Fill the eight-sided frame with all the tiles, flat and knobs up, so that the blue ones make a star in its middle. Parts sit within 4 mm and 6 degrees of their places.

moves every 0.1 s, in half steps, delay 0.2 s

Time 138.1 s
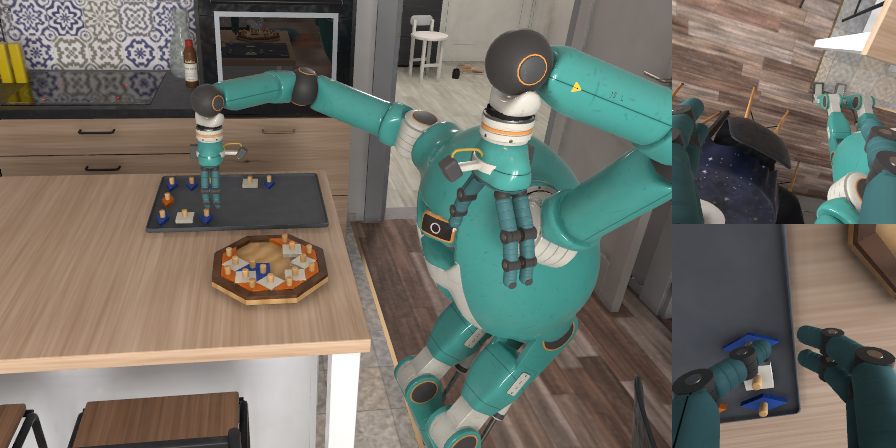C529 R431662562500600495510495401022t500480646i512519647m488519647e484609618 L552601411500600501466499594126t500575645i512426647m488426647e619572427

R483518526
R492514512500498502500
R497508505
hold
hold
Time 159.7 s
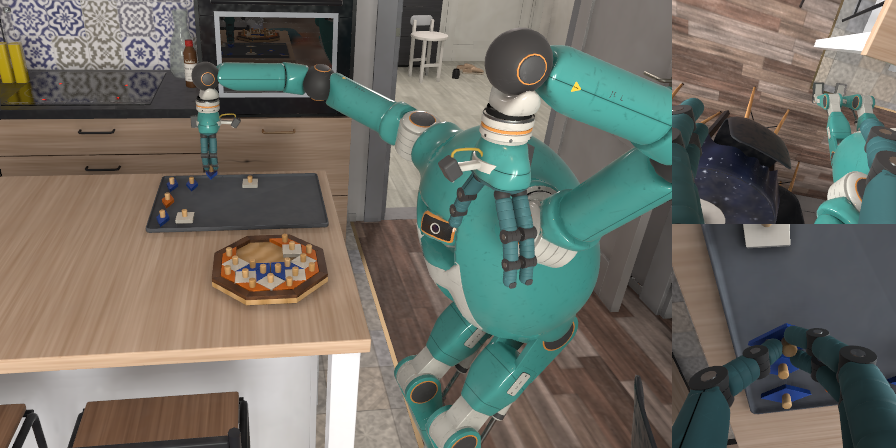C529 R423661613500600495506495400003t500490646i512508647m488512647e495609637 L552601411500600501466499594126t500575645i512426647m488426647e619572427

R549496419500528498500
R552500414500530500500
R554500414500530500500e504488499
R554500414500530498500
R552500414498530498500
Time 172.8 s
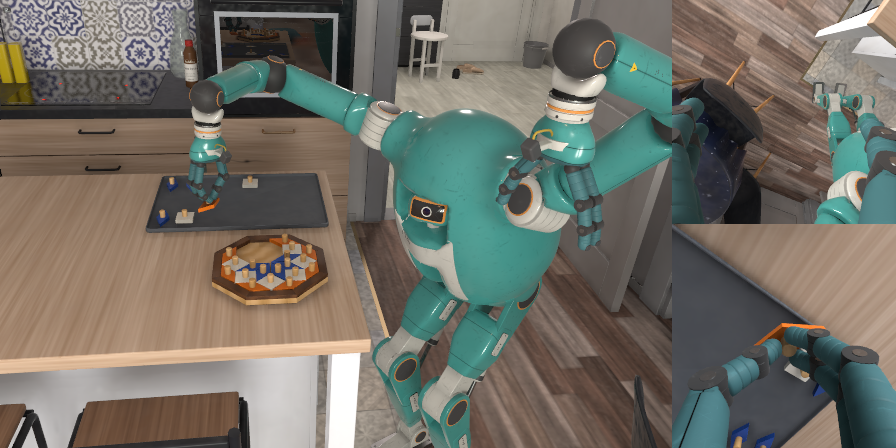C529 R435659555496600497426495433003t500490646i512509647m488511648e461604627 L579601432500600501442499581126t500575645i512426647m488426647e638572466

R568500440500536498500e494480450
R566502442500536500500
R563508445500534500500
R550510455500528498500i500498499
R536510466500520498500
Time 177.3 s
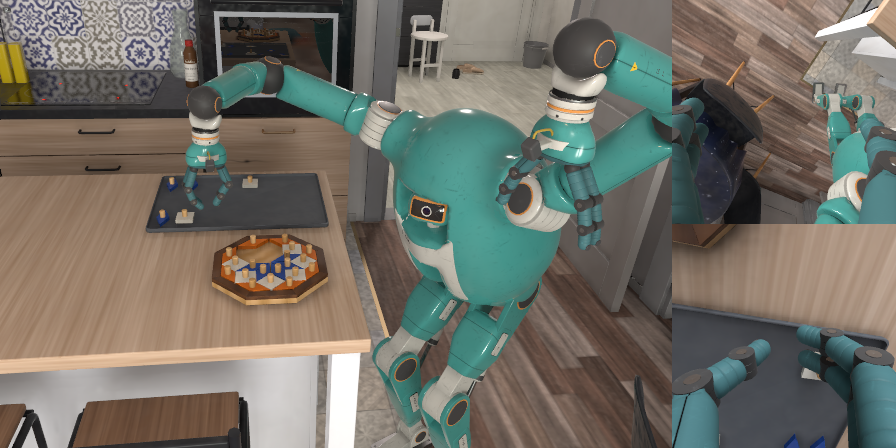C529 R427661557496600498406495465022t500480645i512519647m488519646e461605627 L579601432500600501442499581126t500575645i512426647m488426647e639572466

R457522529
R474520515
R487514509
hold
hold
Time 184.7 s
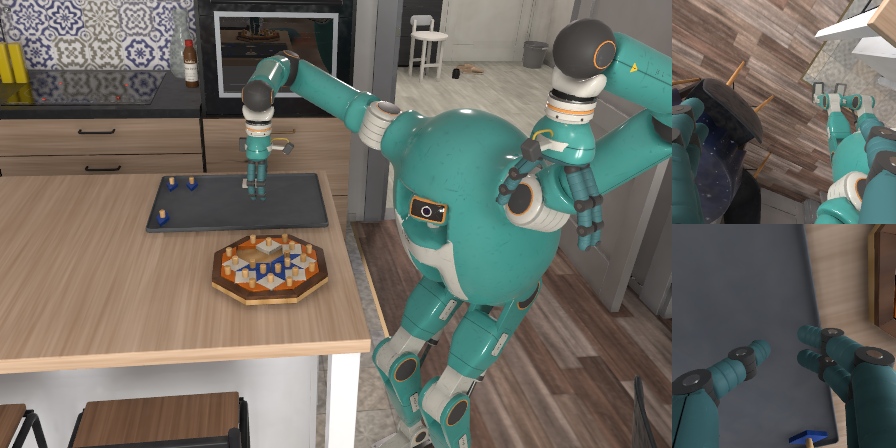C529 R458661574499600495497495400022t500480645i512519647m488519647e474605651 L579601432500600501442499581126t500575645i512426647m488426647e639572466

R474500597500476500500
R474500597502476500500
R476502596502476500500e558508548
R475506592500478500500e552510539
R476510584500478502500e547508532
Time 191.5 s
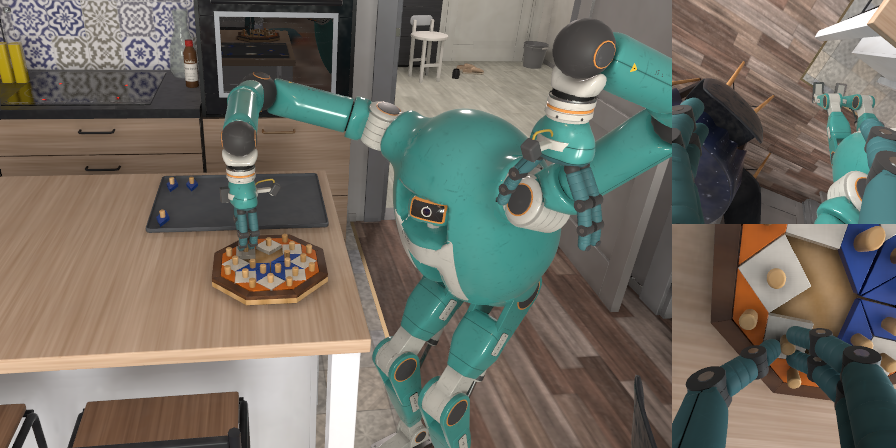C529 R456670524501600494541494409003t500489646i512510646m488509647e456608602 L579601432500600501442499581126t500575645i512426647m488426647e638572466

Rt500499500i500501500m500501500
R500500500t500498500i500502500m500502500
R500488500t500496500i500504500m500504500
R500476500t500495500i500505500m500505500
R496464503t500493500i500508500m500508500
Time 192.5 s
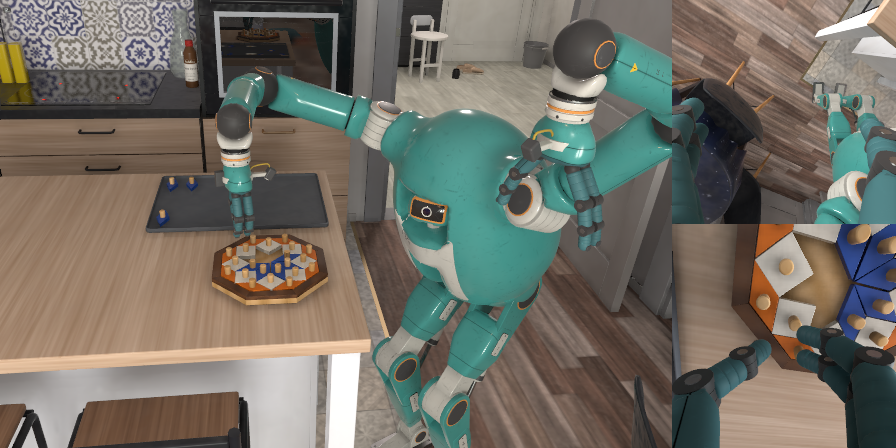C529 R451661528501600494537494407021t500480645i512519647m488519647e457605606 L579601432500600501442499581126t500575645i512426647m488426647e639572466

R420502559502514500500
R420498559500514500500
R420498559500514500500
R420502559500514500500
R418502559500514500500
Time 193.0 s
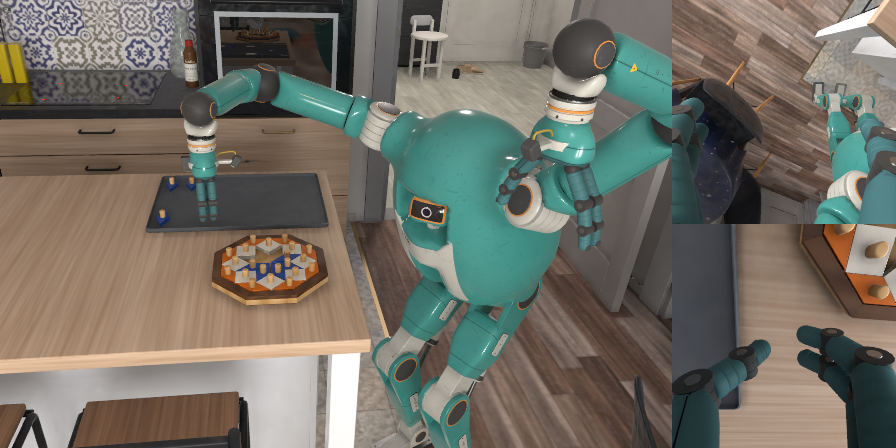C529 R429661544501600494524494403022t500480645i512519647m488519647e458607616 L579601432500600501442499581126t500575645i512426647m488426647e638572466

R418500559502514500500e502502508
R423506556502514500500
R428510551500512502500
R441520542500510502500
R457520531500508502500
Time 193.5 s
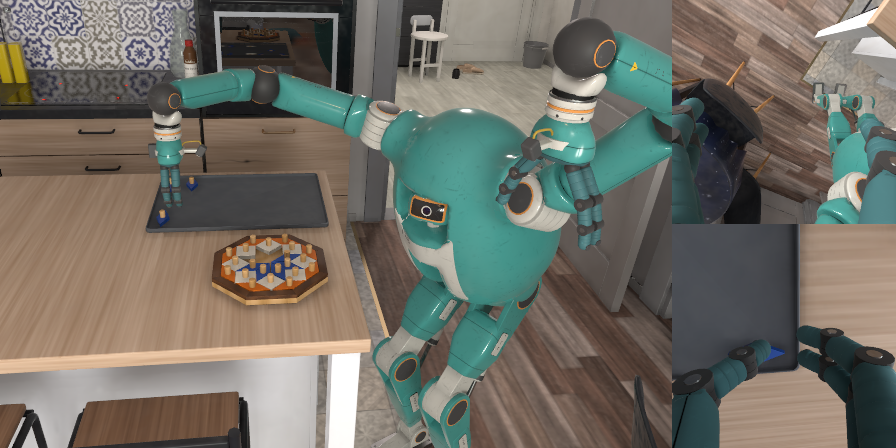C529 R407662560501600494512494401022t500480645i512519647m488519647e457609618 L579601432500600501442499581126t500575645i512426647m488426647e639572466

R473518520
R487512509500502500500
R496506501
hold
R500502500
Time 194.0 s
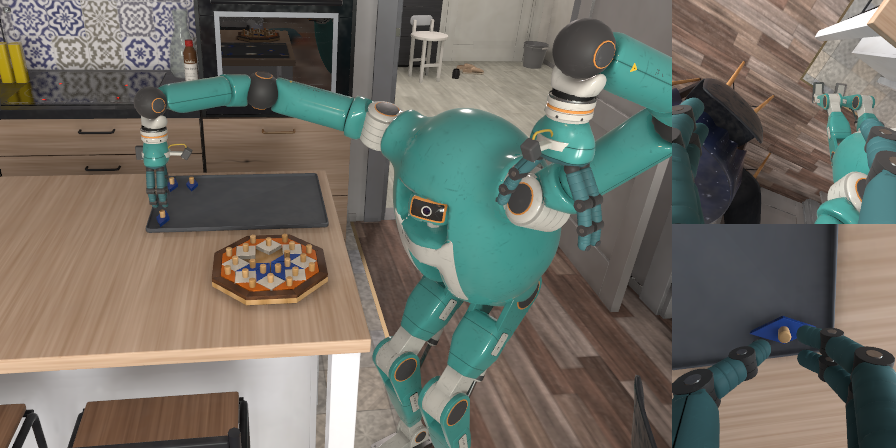C529 R400666565501600494507494400022t500480645i512519647m488519647e457612617 L579601432500600501442499581126t500575645i512426647m488426647e639572466

hold
Rt500504500i500495500m500495500
R500510500t500505500m500494500
R500520500502502500500t500505500i500495500m500494500
R500524500t500505500i500494500m500494500
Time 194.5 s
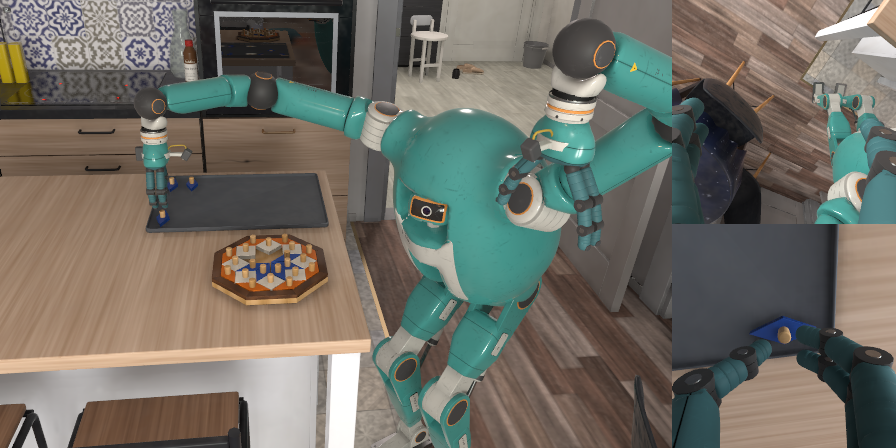C529 R400667565500600494508494400016t500483645i512516647m488516647e457612617 L579601432500600501442499581126t500575645i512426647m488426647e639572466

R502524500t500505500i500495500m500494500
R502518500t500505500i500494500m500494500
R500510500t500505500i500494500m500494500
Rt500500499i500494500m500499499
R500502500t500503499i500498499m500497498
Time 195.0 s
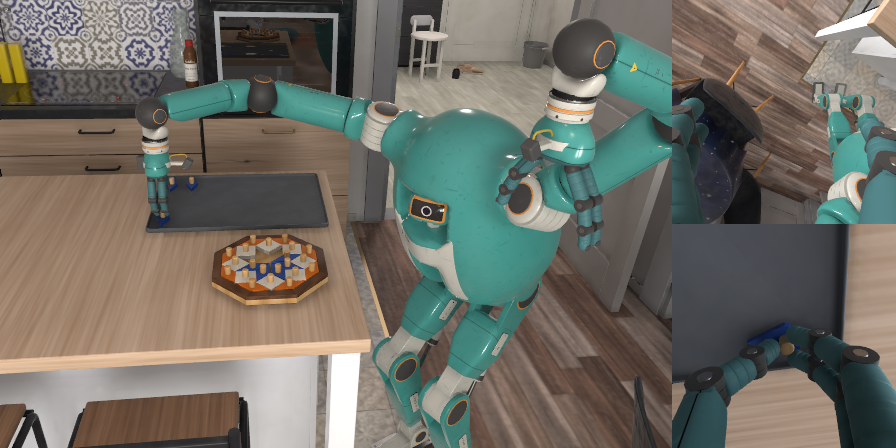C529 R400672565501600495507495400003t500488646i512509647m488509648e456614617 L579601432500600501442499581126t500575645i512426647m488426647e639572466

R500502500
hold
R500498500t500503499
R500484500
R500468500
R504452497500502502500e506474499 Le498500500
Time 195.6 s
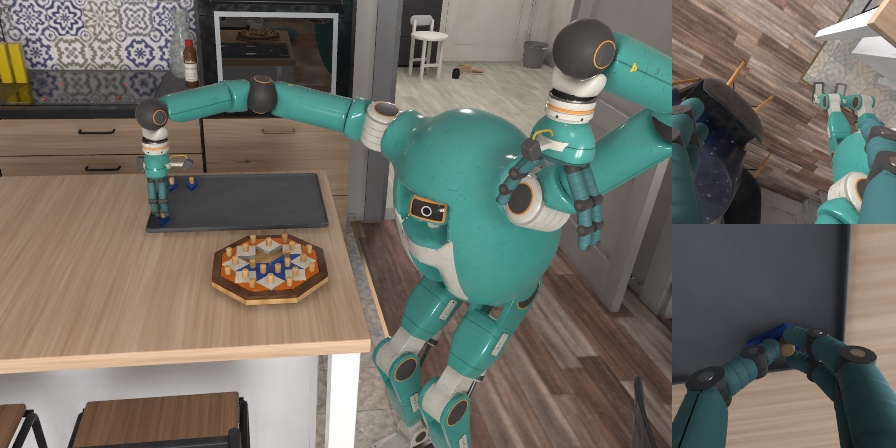C529 R400672565501600495507495400003t500489646i512508647m488509647e456614617 L579601432500600501442499581126t500575645i512426647m488426647e639572466

R513446493
R533458481500504500500
R555478469500508500500
R575492459500510500500
R586496450500510498500
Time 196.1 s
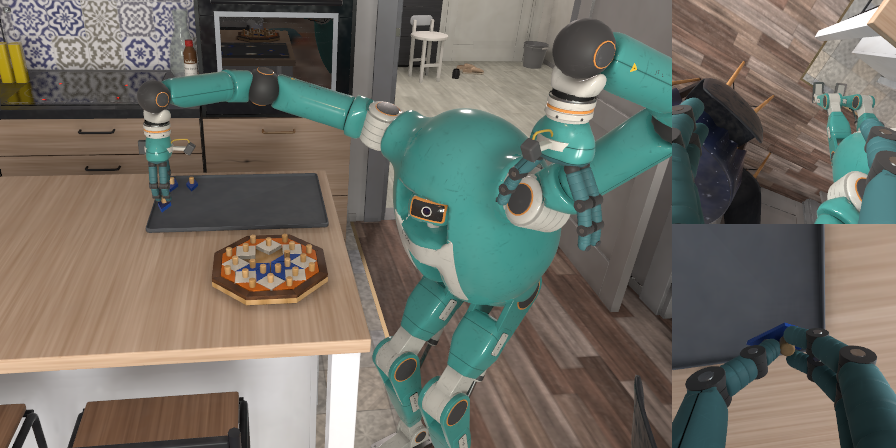C529 R406661562500600495504495400003t500489646i512508647m488509647e458608619 L579601432500600501442499581126t500575645i512426647m488426647e639572466

R592498447500512498500e505486503
R592500447500512500500e503484495
R590502448500512498500e502486489
R590502448500512498500e498492478
R592500447500512498500e497494474
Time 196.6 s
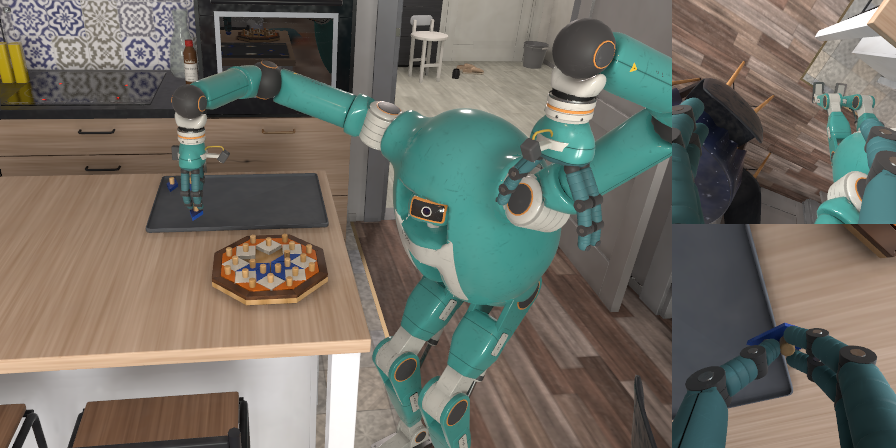C529 R430660548499600495493495400003t500489646i512508647m488509647e459605620 L579601432500600501442499581126t500575645i512426647m488426647e639572466

R590500448500512500500e498490468
R590500448500512500500e498488460
R590500448500512498500e499488453
R586502450500512498500
R581504454500512498500
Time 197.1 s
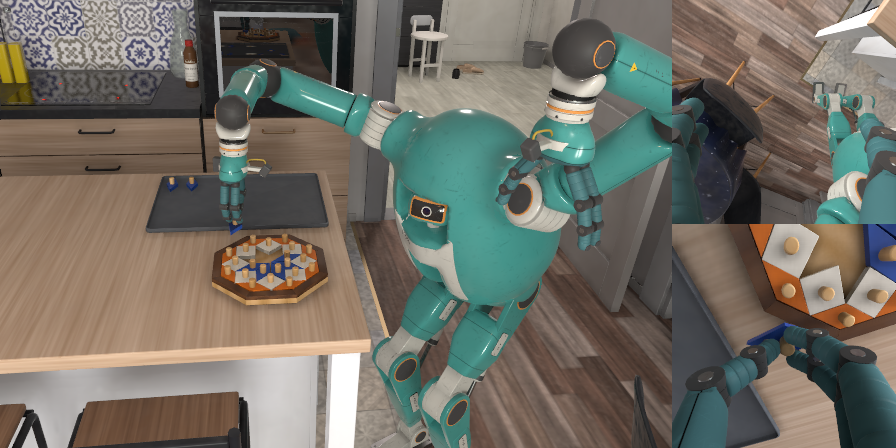C529 R455660533498600495482495402003t500489646i512508647m488509647e458602609 L579601432500600501442499581126t500575645i512426647m488426647e639572466

R566506463500508498500
R550508472500506500500
R529506484500504500500
R513504491
R504502497
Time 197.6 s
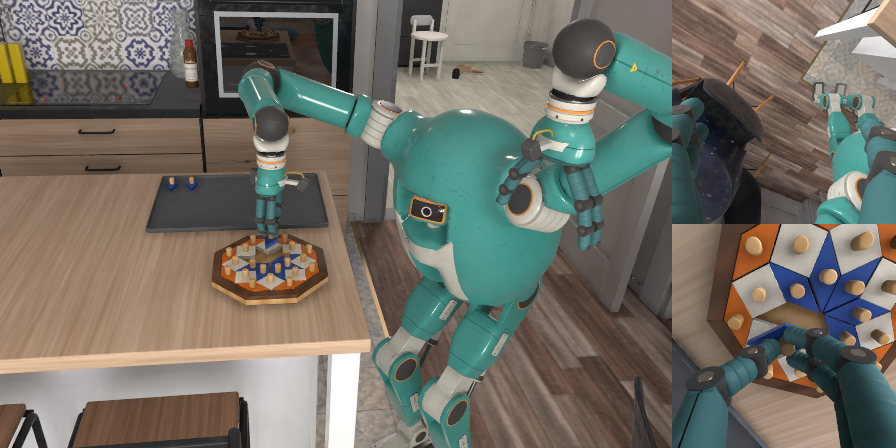C529 R473662523498600496474495404003t500489646i512508647m488509647e459601598 L579601432500600501442499581126t500575645i512426647m488426647e638572466

hold
hold
R500508500500502498500
R498516498
R498520498
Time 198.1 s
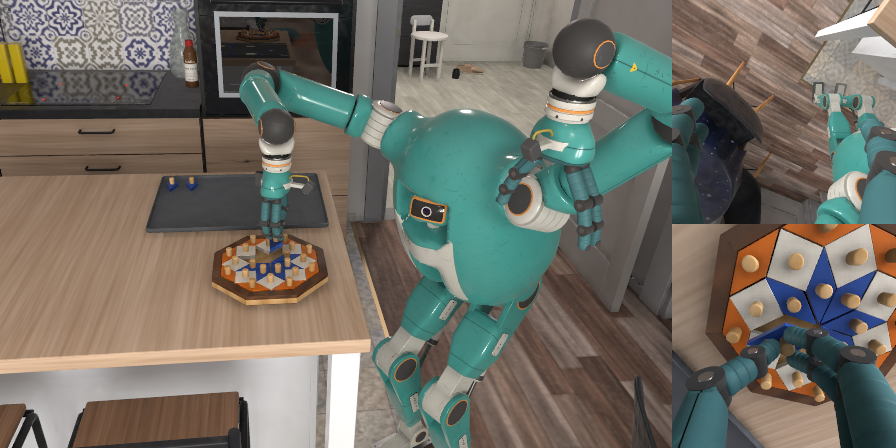C529 R474663522499600495473495404003t500489646i512508647m488509647e458601598 L579601432500600501442499581126t500575645i512426647m488426647e639572466

R498522498500502500500
R500522500
R500518500e500502498
R500512502e500498502
R503508504
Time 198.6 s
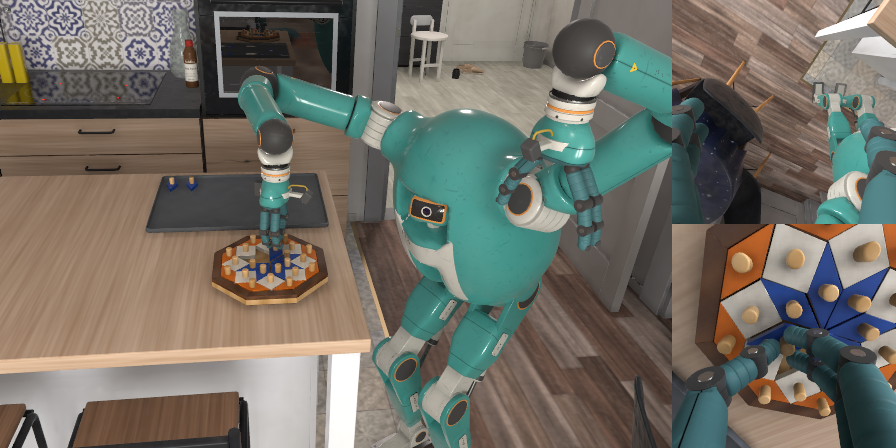C529 R474668522499600495472495404003t500489646i512508647m488509647e458604598 L579601432500600501442499581126t500575645i512426647m488426647e639572466

R501506504
R500506502
R500504500
hold
hold
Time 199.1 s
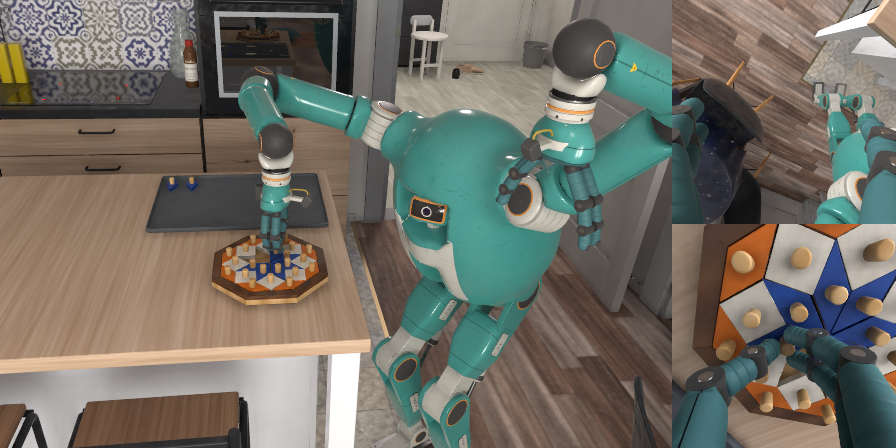C529 R474670522499600495472495404003t500489646i512508647m488509647e458604598 L579601432500600501442499581126t500575645i512426647m488426647e638572466

R500502500t500501499i500500499m500498499
Rt500497500i500504500m500503500
R500502500t500493500i500509500m500508500
R500500500t500492500i500510500m500509500
R500488500i500508500m500508500
R500476500i500504500m500504500
R498464502
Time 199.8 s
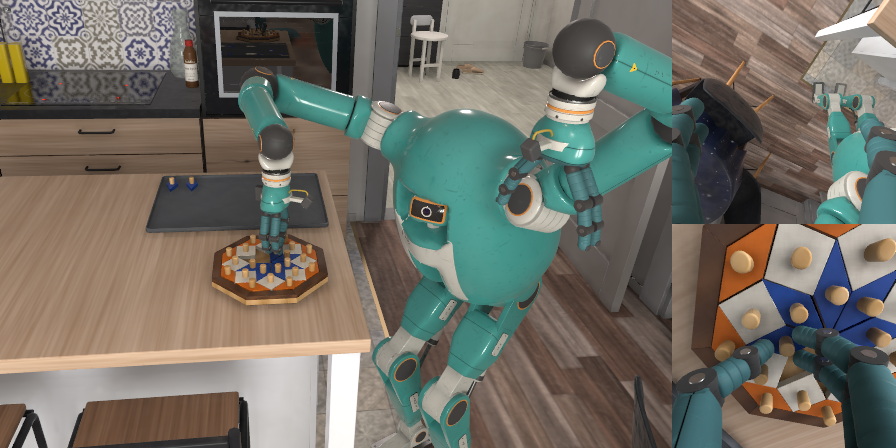C529 R474669522499600495472495404019t500481646i512517646m488517647e458604598 L579601432500600501442499581126t500575645i512426647m488426647e638572466

R494458509500498500500
R479468531500496500500
R463484550500494500500
R449494571500490500500e503500579
R439498585500488500500e508504592
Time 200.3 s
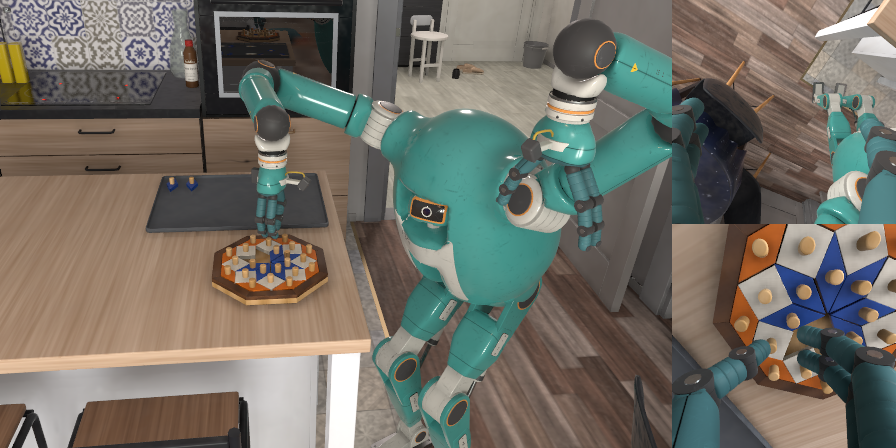C529 R470661529499600495474495403022t500480646i512519647m488519647e458602606 L579601432500600501442499581126t500575645i512426647m488426647e638572466

R436500590500488500500e512510593
R434502590500488500500e517512588
R434500590502488500500e522508581
R434500588502488500500
R436500588500488500500
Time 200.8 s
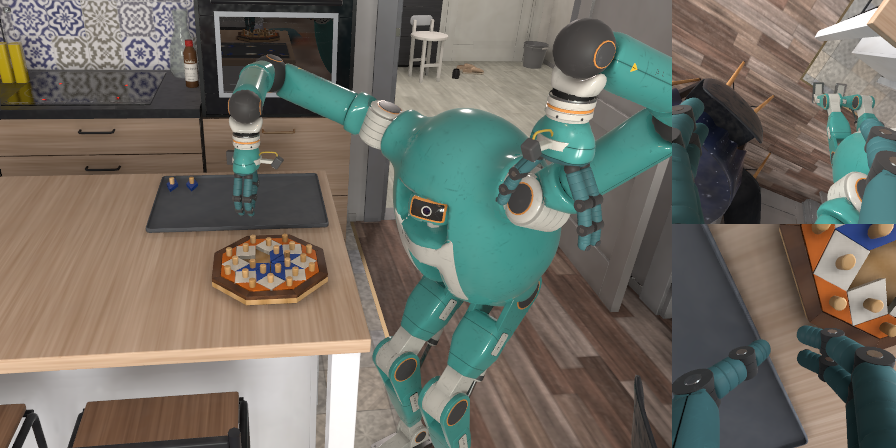C529 R452661553500600495486495401022t500480646i512519647m488519647e463603631 L579601432500600501442499581126t500575645i512426647m488426647e639572466

R436500590500488502500
R436500590500486502500
R434500588500486502500
R434500588500488500500
R436500588500488500500
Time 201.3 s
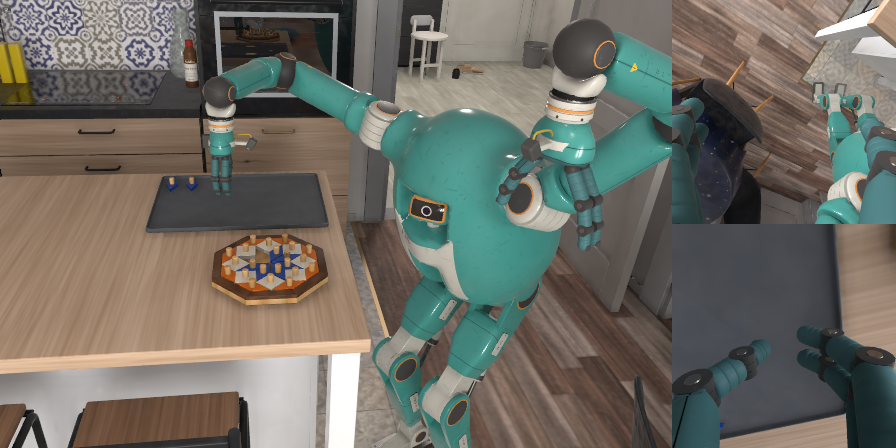C529 R434661578500600495498495400022t500480646i512519647m488519647e470606647 L579601432500600501442499581126t500575645i512426647m488426647e639572466

R436500590500488502500
R436500590500488502500
R437506586500488502500
R442512579500488502500
R453518564500490502500
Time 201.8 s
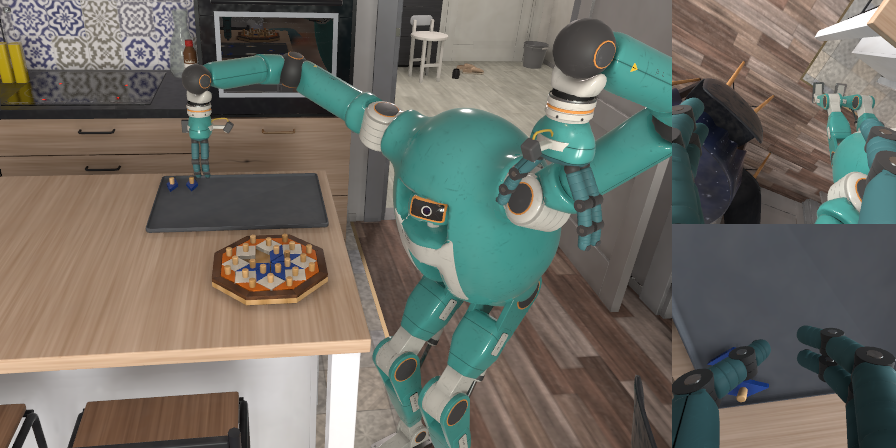C529 R416661603501600494509494401022t500480646i512519647m488519647e474607653 L579601432500600501442499581126t500575645i512426647m488426647e639572466

R465520548500494502500
R479518529502496500500
R490514512
R496508503
hold
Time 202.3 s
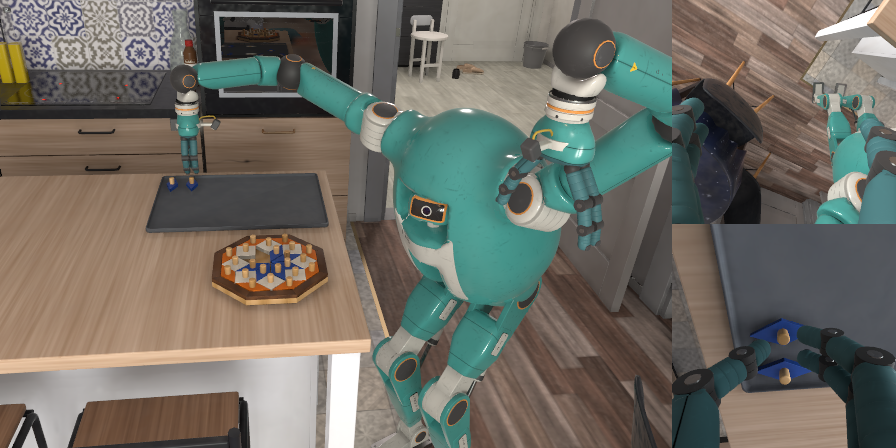C529 R408666615502600495515495401022t500480646i512519647m488519647e474609653 L579601432500600501442499581126t500575645i512426647m488426647e639572466

hold
R500510498t500505500i500496500m500495500
R497520496500500502500t500506500i500495500
R498526498i500495500m500494500
R500524500t500506500i500495500m500494500
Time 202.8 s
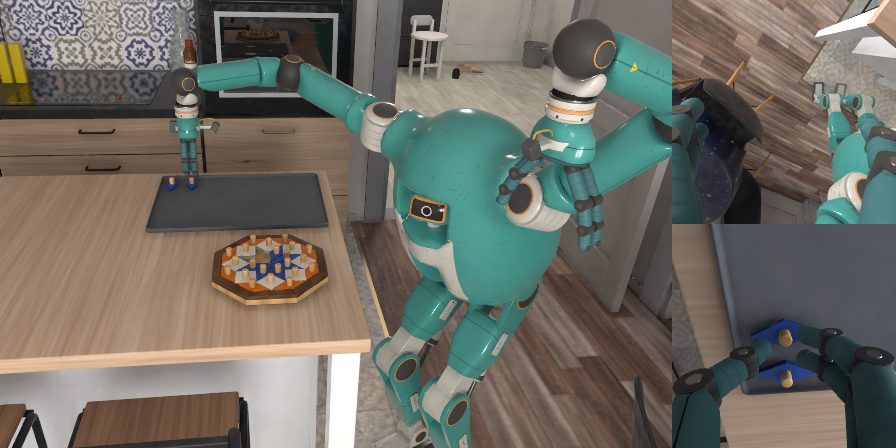C529 R407669615501600495515495401016t500483646i512516647m488516647e473609653 L579601432500600501442499581126t500575645i512426647m488426647e639572466

R500518500t500506500i500495500m500494500
R500510498t500506500i500495500m500494500
Rt500500499i500495500m500499500
R500502500t500503499i500498499m500498499
hold
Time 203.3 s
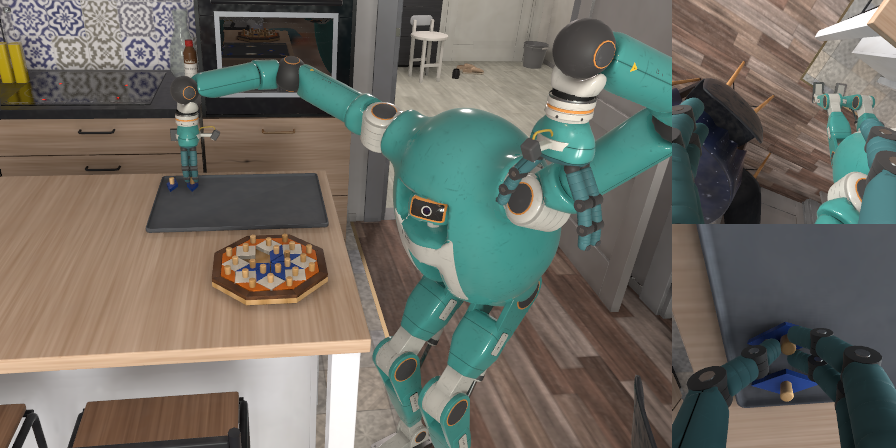C529 R407673614500600495515495401004t500488646i512510647m488510647e473610653 L579601432500600501442499581126t500575645i512426647m488426647e639572466

Rt500504499m500497499
R500498500
R500484500
R500466500
R502452498498498500500
R508446488
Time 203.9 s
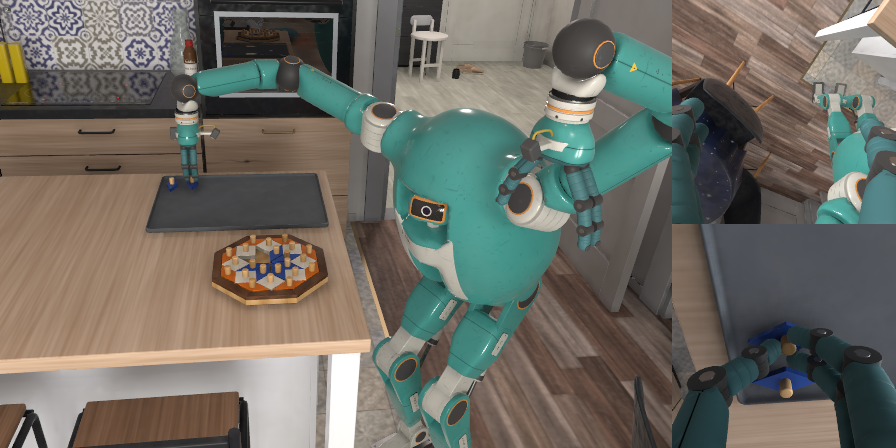C529 R407669614500600495515495401003t500490646i512511647m488509647e473609653 L579601432500600501442499581126t500575645i512426647m488426647e639572466

R522458467500496500500
R536478444502494500500
R547492426502492500500
R554498414500490500500
R558500409500490500500
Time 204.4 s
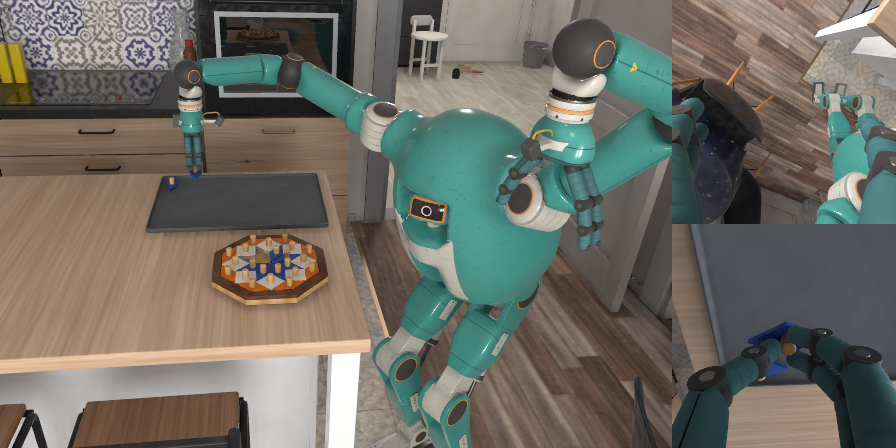C529 R415660603500600495520495402003t500490646i512511647m488509647e473608652 L579601432500600501442499581126t500575645i512426647m488426647e639572466

R556500410500490498500
R556500410500490498500e479494467
R556500410498490500500
R558498411498490500500
R558500411500490498500
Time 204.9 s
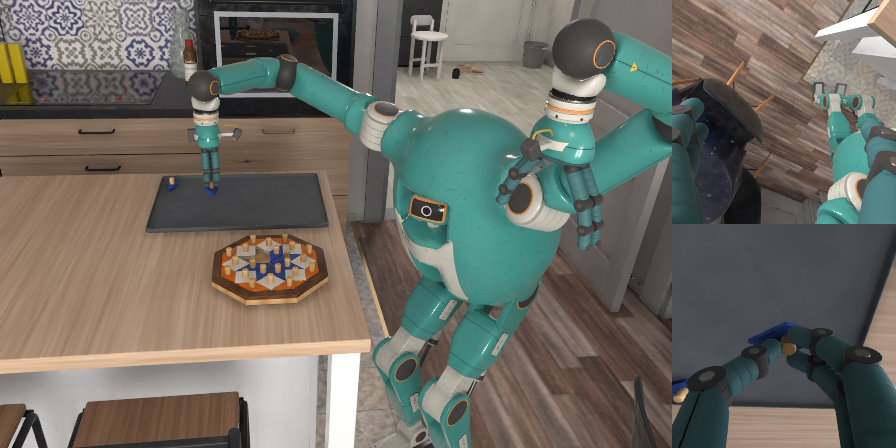C529 R430660577500600495529495404003t500490646i512511647m488509647e468607645 L579601432500600501442500581126t500575645i512426647m488426647e639572466

R556500410500490498500
R556500410500490500500
R556500412500490500500e474498432
R556500412498492500500e478496431
R558500409498490500500e481496424
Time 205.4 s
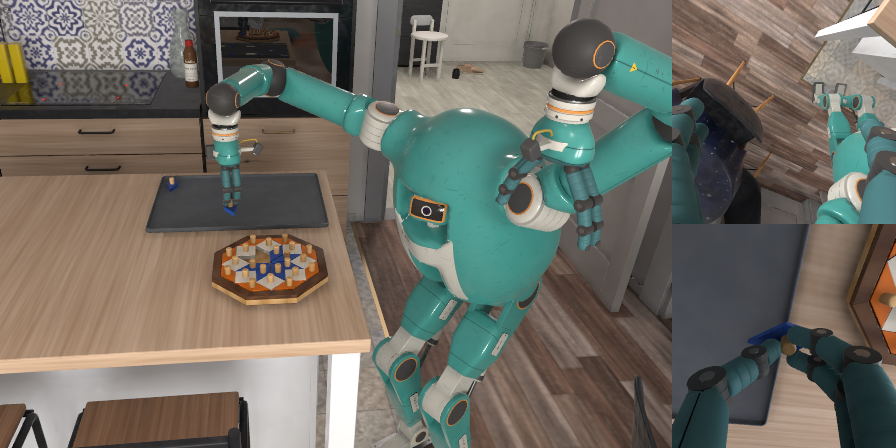C529 R446660552501600496538496408003t500490646i512511647m488509647e461607628 L579601432500600501442500581126t500575645i512426647m488426647e639572466

R556502410500490498500e484498418
R554502414500490498500e489496414
R552502421500492500500
R540506435498494500500
R529508451498494500500
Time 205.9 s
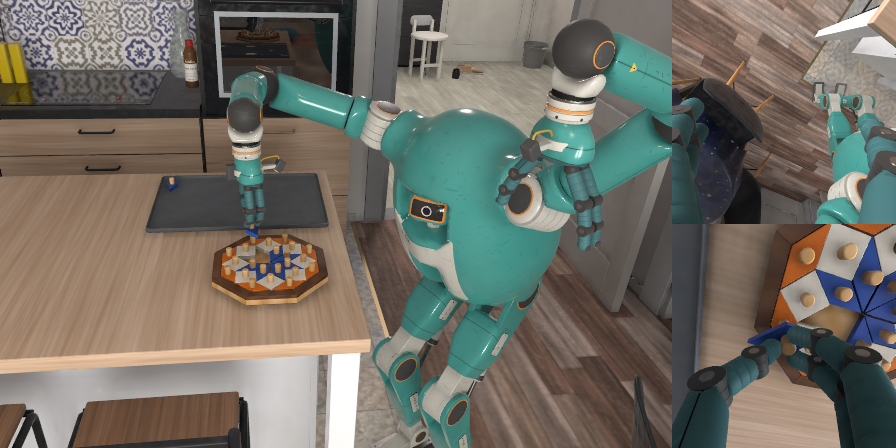C529 R462660528502600496546495411003t500490646i512511647m488509647e457606606 L579601432500600501442499581126t500575645i512426647m488426647e639572466

R517506472
R509504486
hold
R500502500
hold
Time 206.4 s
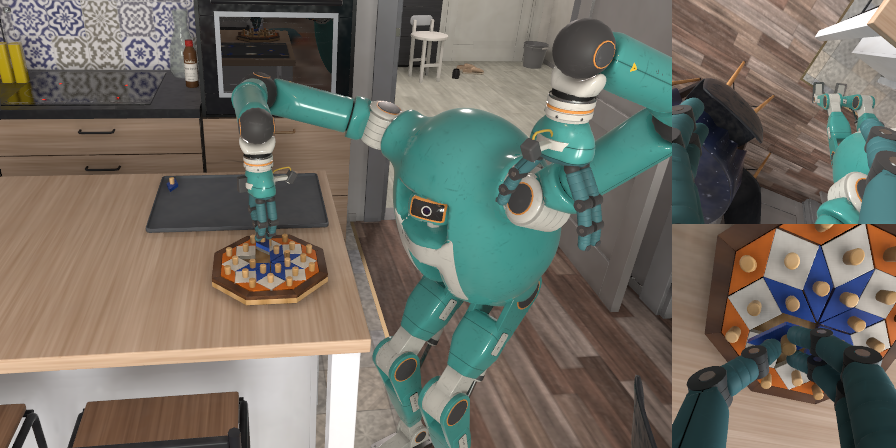C529 R466662521502600495548495413003t500490646i512511647m488509647e457607598 L579601432500600501442499581126t500575645i512426647m488426647e639572466

hold
R500508500500498500500
R498516500502496500500
R498520500
R500522500502498502500
R500522500
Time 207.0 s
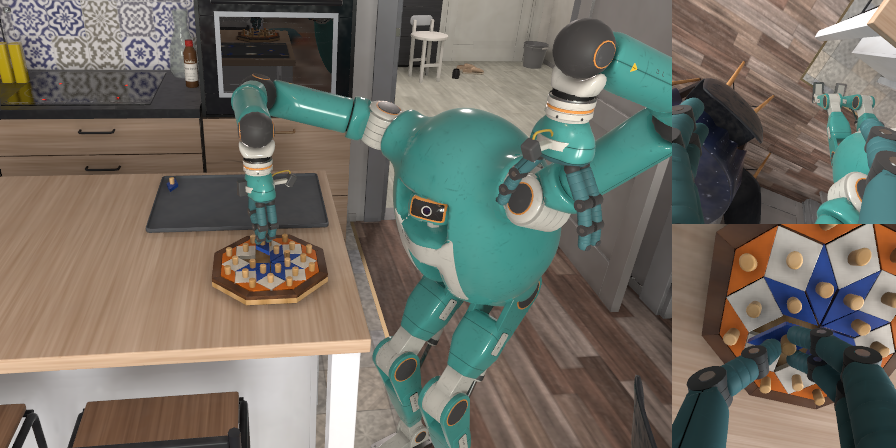C529 R466665521502600496550495413003t500490646i512511647m488509647e456609598 L579601432500600501442499581126t500575645i512426647m488426647e639572466

R500518500
R498512502
R499508504
R499508504
R500508502
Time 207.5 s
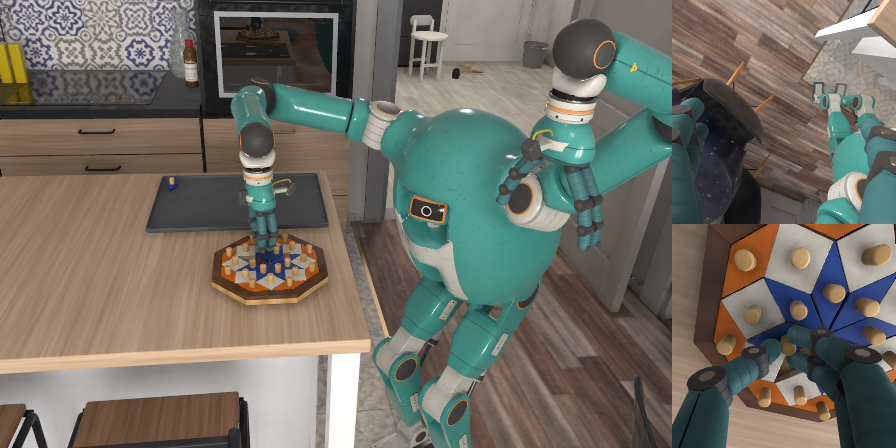C529 R466669521501600497550496414003t500490646i512511647m488509647e456611598 L579601432500600501442499581126t500575645i512426647m488426647e639572466

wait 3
Rt500502499i500499500m500499499
R500502500t500497500i500503500m500503500
Rt500492500i500507500m500508500
R500500500t500491500i500508500m500509500
R500488500
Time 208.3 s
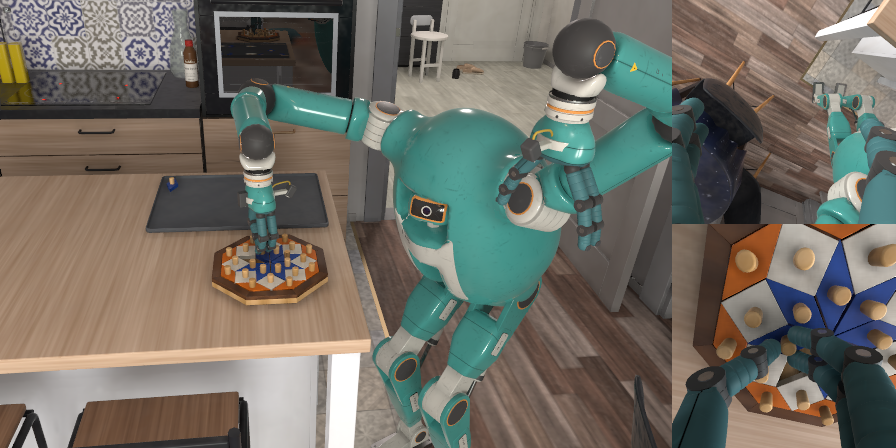C529 R466670522501600497550496414009t500487646i512513647m488512647e456611598 L579601432500600501442499581126t500575645i512426647m488426647e639572466

R500474500
R498464502i500501500
R494460509e502478512
R479468527500504500500e504480532
R464482546500508498500e501492547
